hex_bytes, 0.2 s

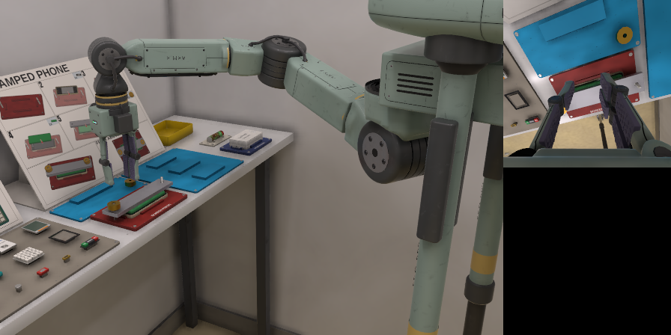R -285 434 1069, 0 100 -1, 74 0 68, 40. Base. Camera 1332, -1 37 93, 100 2 0

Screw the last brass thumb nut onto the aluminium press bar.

8B78B87FE7FF7F5308AB6800800800
